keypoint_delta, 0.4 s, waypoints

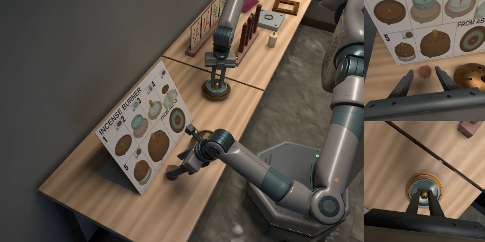R 185 1020 1152, 0 100 0, 100 0 -3, 25. L 3 991 684, -50 82 26, 47 0 88, 75. Camera 1867, 2 74 67, 100 -3 0

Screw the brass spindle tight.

R500505500513500506488500496 L500500499500499502501500502
